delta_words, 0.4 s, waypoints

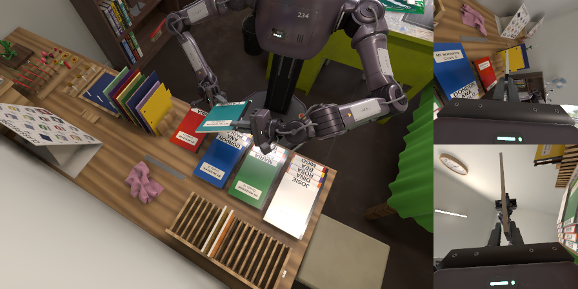R -28 782 545, 44 -53 -73, 18 84 -50, 20. L 8 687 395, -84 40 36, -18 -84 51, 6. Base. Camera 950, -7 90 43, 100 8 0

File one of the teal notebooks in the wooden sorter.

R right 10 down 20 away 30 tipaway 0 L right 20 up 10 near 30 tipnear 5 ccw 4 tipright 1 close 6 B500500500
